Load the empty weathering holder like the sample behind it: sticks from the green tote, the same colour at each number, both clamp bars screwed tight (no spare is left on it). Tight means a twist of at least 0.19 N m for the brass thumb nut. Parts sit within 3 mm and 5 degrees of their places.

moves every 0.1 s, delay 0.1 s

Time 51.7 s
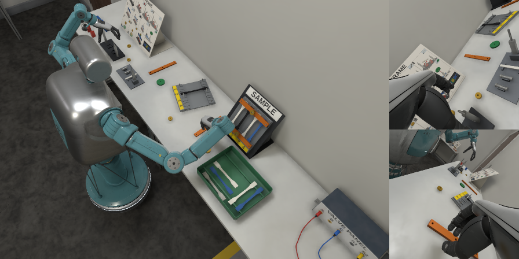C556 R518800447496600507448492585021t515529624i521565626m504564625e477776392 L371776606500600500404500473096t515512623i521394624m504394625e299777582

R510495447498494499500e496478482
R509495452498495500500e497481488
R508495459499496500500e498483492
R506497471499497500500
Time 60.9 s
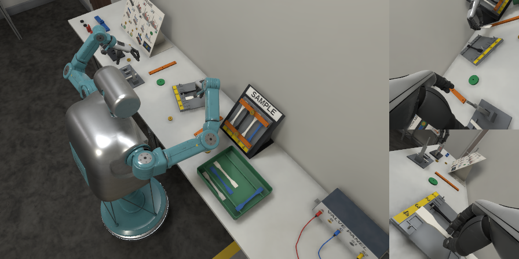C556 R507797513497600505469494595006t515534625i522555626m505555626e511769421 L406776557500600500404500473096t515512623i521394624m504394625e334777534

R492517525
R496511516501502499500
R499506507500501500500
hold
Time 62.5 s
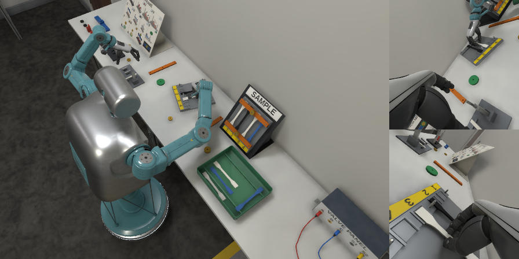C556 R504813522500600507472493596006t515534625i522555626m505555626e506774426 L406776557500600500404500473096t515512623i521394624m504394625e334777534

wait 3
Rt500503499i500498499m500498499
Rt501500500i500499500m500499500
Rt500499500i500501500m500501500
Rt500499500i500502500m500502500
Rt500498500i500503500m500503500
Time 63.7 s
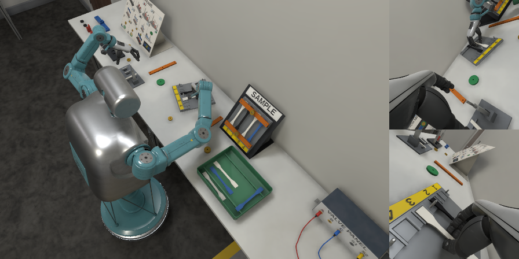C556 R503813522500600507472494596015t515530624i522560626m505560626e506775426 L406776557500600500404500473096t515512623i521394624m504394625e334777534

hold
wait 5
R500499499
R500496498t500500501
R501492496t500502500i500502500m500502500
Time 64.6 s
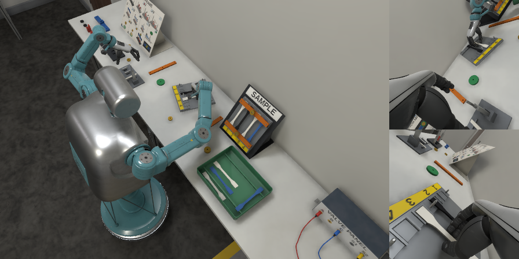C556 R503813522500600507472494596018t515527624i522560626m505560626e506775426 L406776557500600500404500473096t515512623i521394624m504394625e334777534

R504488489499499500500t500501500i500504500m500505500
R508484480499498499500t500501500
R513482469498498499500
R516481460498497499500m500500499
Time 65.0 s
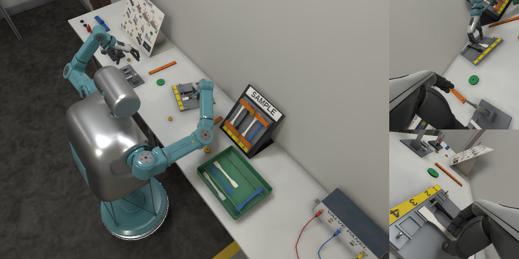C556 R506807516501600506470495595020t515529625i522564626m504565626e511773419 L406776557500600500404500473096t515512623i521394624m504394625e334777534

R518481455498497500500
R519481452497497500500e520492462
R519482451497496499500i499500500e518490462
R519483451497496499500
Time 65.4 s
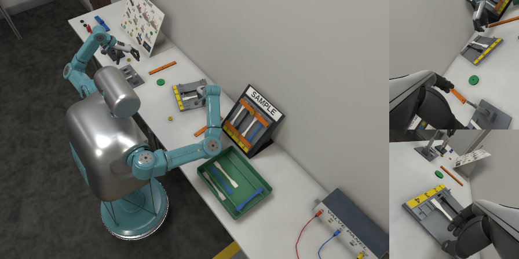C556 R513799497502600503466498594020t515529625i522564626m504564625e520771403 L406776557500600500404500473096t515512623i521394624m504394625e334777534

R519486451497496500500
R519490450496496500500
R520495450496496499500
R520498449497497499500
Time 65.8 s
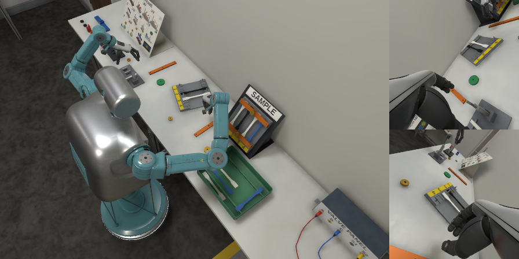C556 R520794479504600500461501592020t515529625i521564626m504564625e523769391 L406776557500600500404500473096t515512623i521394624m504394625e334777534

R520499449497497500500
R520500448497496500500
R520500449497496499500e498494461
R520500449497497499500
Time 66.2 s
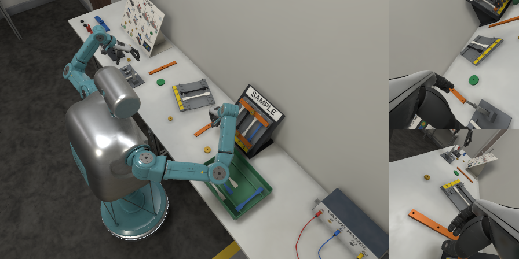C556 R530794454505600496456506590020t515529625i521564626m504564625e523769370 L406776557500600500404500473096t515512623i521394624m504394625e334777534

R520500449497497499500
R520500449497496499500
R520500449497496499500
R520501448497497500500
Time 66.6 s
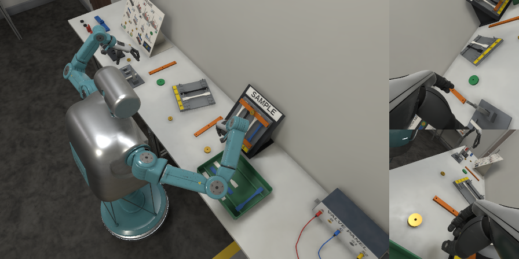C556 R538793433508599493452510587020t515529625i521564626m504564625e520767355 L406776557500600500404500473096t515512623i521394624m504394625e334777534

R520501449497497500500
R520501449496496499500
R520500449497496499500
R520501449497497499500e490490479
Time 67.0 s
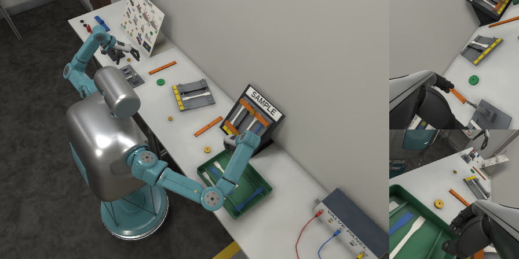C556 R547794411509599490448514584020t515529625i521564626m504564625e516764344 L406776557500600500404500473096t515512623i521394624m504394625e334777534

R520503449497497499500
R520504449497497498500
R520505449497497499500
R520505449496496499500
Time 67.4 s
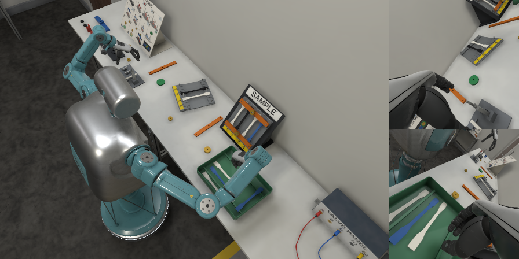C556 R554795392511599487445517582020t515529625i521564626m504564625e513762338 L406776557500600500404500473096t515512623i521394624m504394625e334777534

R518505453497496499500
R516504458497497499500
R513503466497498499500
R509502478
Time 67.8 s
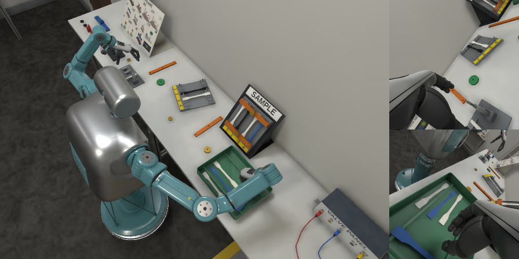C556 R562797370513598484440520578020t515529625i521564626m504564625e511760336 L406776557500600500404500473096t515512623i521394624m504394625e334777534

R505502488
hold
hold
hold
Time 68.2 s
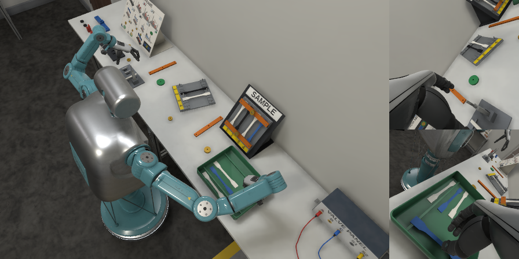C556 R564797365513598483440522577020t515529625i521564626m504564625e511760336 L406776557500600500404500473096t515512623i521394624m504394625e334777534

hold
R500503500
R501507500
R500514500500499499500
R500520501
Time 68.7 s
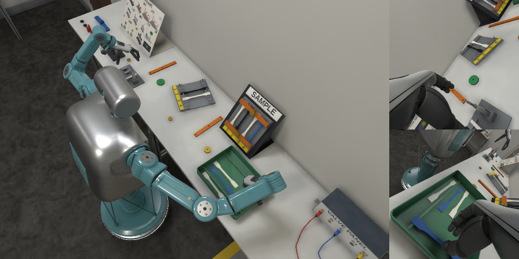C556 R564799365514598483440522577020t515529625i521564626m504564625e511761335 L406776557500600500404500473096t515512623i521394624m504394625e334777534

R500524500
R500526500500500500500
R500523500
R500518500
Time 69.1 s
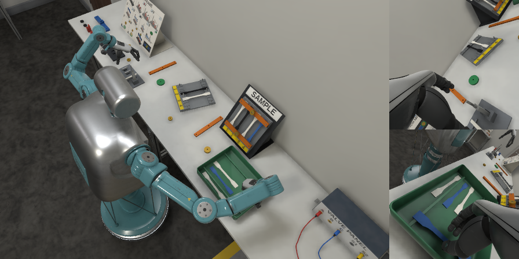C556 R564810365514597483440522577020t515529625i521564626m504564625e510763334 L406776557500600500404500473096t515512623i521394624m504394625e334777534

R500512500
R500507500
hold
R500502500
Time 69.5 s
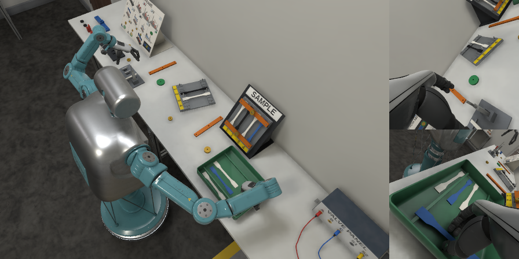C556 R564814365514597483440522577020t515529625i521564626m504564625e510764334 L406776557500600500404500473096t515512623i521394624m504394625e334777534

Rt500504500i500497500m500498500
Rt500507499i500495500m500496500
R501501500i500495500m500496500
Rt500506500i500495500m500495500
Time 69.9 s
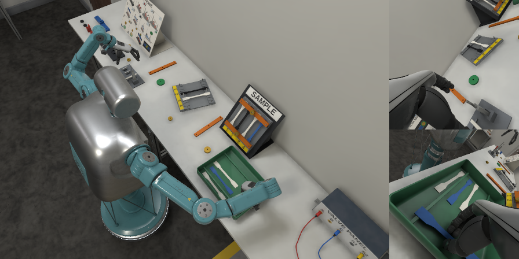C556 R564814365514597483440522577011t515534624i521559625m505561625e510764334 L406776557500600500404500473096t515512623i521394624m504394625e334777534

Ri500495500m500495500
Rt500498500i501500500m500495500
Rt500503499i500498499m499500500
Rt501508497i500496498m500500499
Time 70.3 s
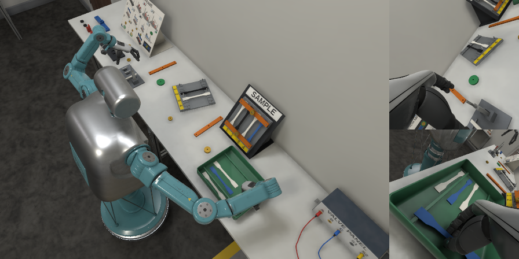C556 R564814366514597483440522577009t515533625i521557626m504557626e510764335 L406776557500600500404500473096t515512623i521394624m504394625e334777534

hold
hold
Rt500506499
hold
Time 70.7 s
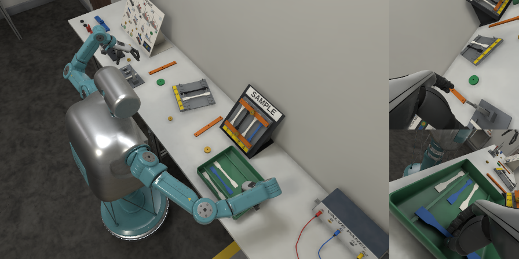C556 R564814366514597483440522577007t515536624i521557625m504558625e510764334 L406776557500600500404500473096t515512623i521394624m504394625e334777534

hold
R499498500
R497496502
R492491508500501500500
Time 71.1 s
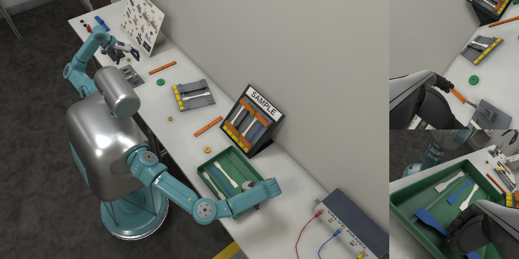C556 R564813366514597483440522577007t515536625i521557625m504559625e509764334 L406776557500600500404500473096t515512623i521394624m504394625e334777534

R485487514500502500500
R476483522501502501500
R470480528502503501500
R465479532502504501500
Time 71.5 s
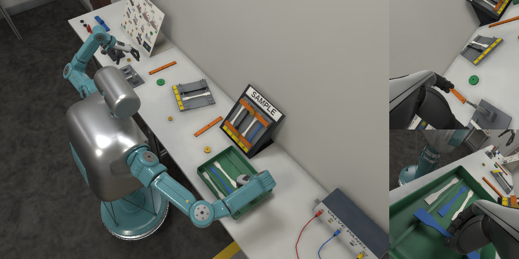C556 R555807374514598483442522579007t515536625i521557625m504559625e506761330 L406776557500600500404500473096t515512623i521394624m504394625e334777534

R463479534502504501500
R463480537502503502500
R465482539502503502500
R469487542502504501500e506499506
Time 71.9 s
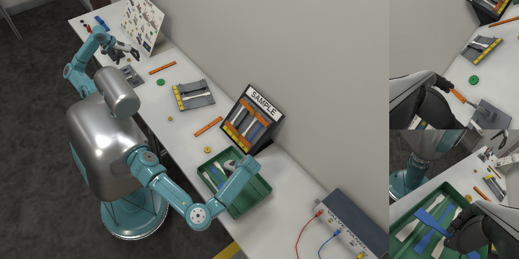C556 R539798390512598484446520582007t515536625i521557625m504559625e504759328 L406776557500600500404500473096t515512623i521394624m504394625e334777534

R473491544502504501500
R476495548503504502500
R478499551503504502500
R480500552502504501500
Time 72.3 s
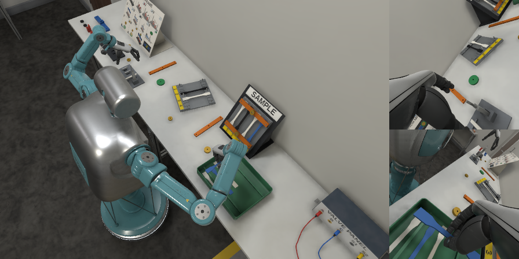C556 R529796409509599486451517585007t515536625i521557625m504559625e510762335 L406776557500600500404500473096t515512623i521394624m504394625e334777534

R480499552502503501500
R480500552502503501500
R480500552502504501500
R480500552502504501500
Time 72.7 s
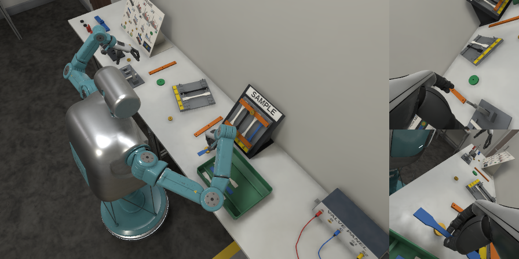C556 R520796431507599487455514588007t515536625i521557625m504559625e519767351 L406776557500600500404500473096t515512623i521394624m504394625e334777534

R479500552502504501500
R480500552503504500500e510504544
R480500551503503500500e507502544
R482501551502503501500e504502546
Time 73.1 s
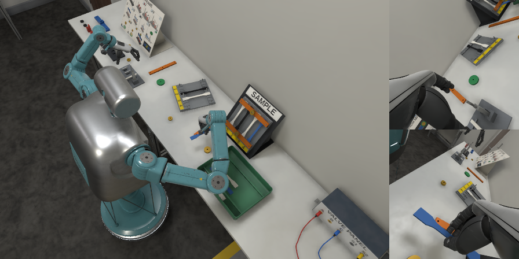C556 R512796453506599490460512591007t515536625i521557625m504559625e523770370 L406776557500600500404500473096t515512623i521394624m504394625e334777534

R485502552502504501500
R490504553502504501500
R494506554502504500500
R497508554503504500500
